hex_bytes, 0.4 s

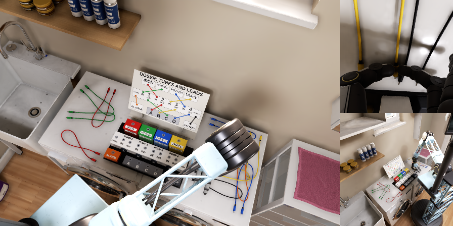R 248 1387 400, -4 100 -8, -22 -9 -97, 4, tips 0 -16 158, 30 115 165, 0 12 160, -30 115 164. Base. Camera 1401, 4 88 48, 100 -5 0

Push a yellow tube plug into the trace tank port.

7FD80E76C800800800FFF80081F7F18007E18178007D77E98007C9825800800800
